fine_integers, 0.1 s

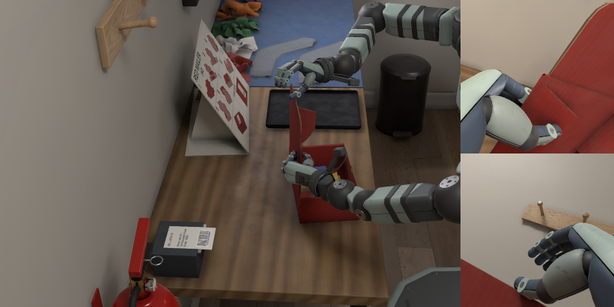R 572 4 326, 60 68 -43, 52 9 85, 29, tips 13 20 104, 18 61 106, 3 61 106, -10 61 102. L 557 77 179, 0 -99 -14, -100 0 0, 11, tips 13 -18 104, 17 -42 106, 3 -41 105, -11 -51 102. Base. Camera 634 1405 1105, 5 -82 -57, -100 -3 -5
57177,410,32607,12638,21575,15427,2860,1259,1972,10403,1773,6088,10557,311,6095,10554,-1040,6106,10223,55678,7661,17924,13069,-13129,11370,1065,1254,-1846,10447,1746,-4241,10556,317,-4101,10535,-1052,-5070,10179,0,0,0

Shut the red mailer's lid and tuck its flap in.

56264,394,32346,12642,21586,15402,3046,1242,1750,10460,1778,6114,10561,308,6090,10557,-1044,6154,10227,55700,7672,17933,13075,-13128,11372,739,1249,-2076,10484,1747,-4170,10582,351,-3901,10457,-1051,-5124,10177,-2,-8,-5
